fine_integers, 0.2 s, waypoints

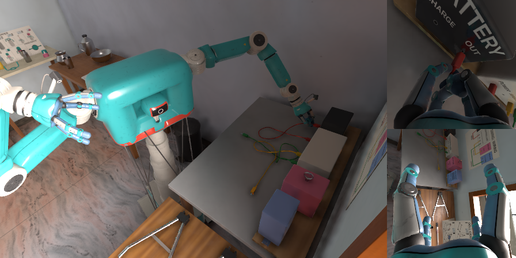R 339 -260 501, 38 76 -53, 92 -37 12, 126, tips 0 -73 123, 72 0 123, 0 72 123, -72 0 123. L 478 671 51, 67 17 -72, 70 19 69, 0, tips 0 -16 98, 7 0 123, 0 16 74, -8 0 123. Base. Camera 884 -272 834, -65 38 -65, 57 81 -10
33905,-26038,50057,-19528,-14127,-11838,12610,0,-7256,12321,7237,0,12328,0,7237,12328,-7239,0,12327,47847,67110,5121,15538,20275,8075,0,0,-1597,9786,704,0,12307,0,1574,7357,-782,0,12271,0,0,0

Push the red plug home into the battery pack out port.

33831,-26048,50074,-19526,-14128,-11826,12610,0,-7253,12323,7235,0,12329,0,7235,12329,-7235,0,12329,48004,67208,5182,15546,20303,8044,0,0,-2351,8523,-89,0,11895,0,1700,7890,94,0,11841,-79,7,-5
